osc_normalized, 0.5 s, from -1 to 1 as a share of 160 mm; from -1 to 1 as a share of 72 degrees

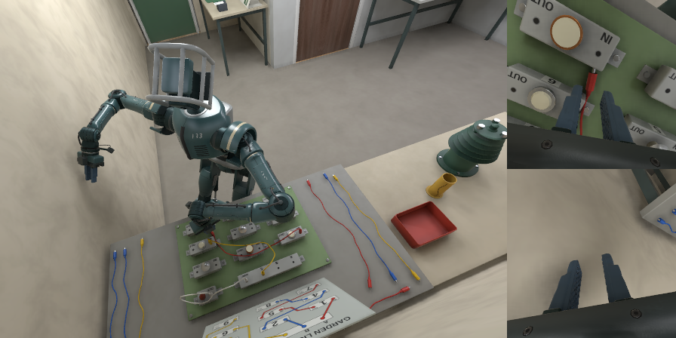R 448 -378 201, 63 7 -77, -11 99 0, 27. L 353 208 72, -3 -7 -100, -90 44 0, 24. Base. Camera 538 630 1005, -48 -36 -80, -50 86 -9

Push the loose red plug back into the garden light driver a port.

[0.000, 0.000, 0.000, 0.000, 0.000, 0.000, 0.51, -0.002, -0.011, -0.245, 0.068, -0.031, 0.013, 0.56, 0.000, 0.000, 0.000]
